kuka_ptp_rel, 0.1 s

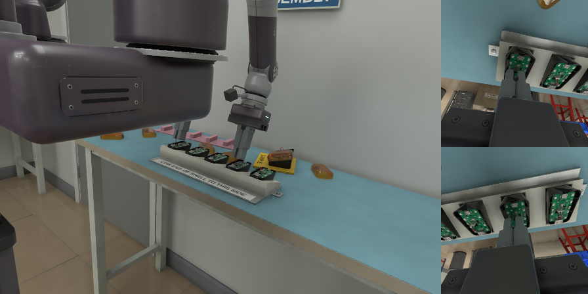R joints -15 46 36 69 7 46 10, 414 -71 71, -32 0 -95, 0 -100 0, 5. L joints -6 55 13 91 3 38 4, 413 145 71, -30 0 -95, 0 -100 0, 5. Torso joints 786. Base. Camera -181 -448 302, 77 57 -30, 61 -79 8

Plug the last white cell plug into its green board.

R: PTP_REL {A1 0.08, A2 1.39, A3 -0.86, A4 -1.19, A5 -0.04, A6 2.11, A7 0.09}
R: GRIP(5.5)
L: PTP_REL {A1 0.14, A2 0.99, A3 -0.42, A4 -1.22, A5 0.15, A6 2.03, A7 -0.28}
L: GRIP(5.5)
